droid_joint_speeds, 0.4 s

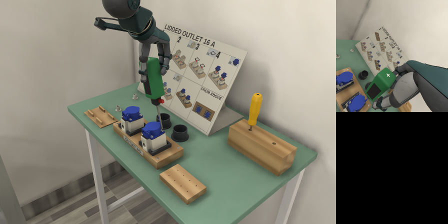R joints 66 33 122 -15 -5, 286 -470 276, -3 -6 -100, 47 -88 4, 48, tips 26 0 125, 24 70 126, 6 56 125. Torso joints 838. Base. Camera -371 -174 608, 75 -38 -54, -44 -90 1

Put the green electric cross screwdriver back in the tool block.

[0.01, 0.00, -0.02, 0.06, 0.27, 0.50, 0.004, 0.000, 0.000, 0.000, 0.000, 0.000, 0.000, 0.000, 0.000, 0.000, 0.000, 0.000, 0.000]
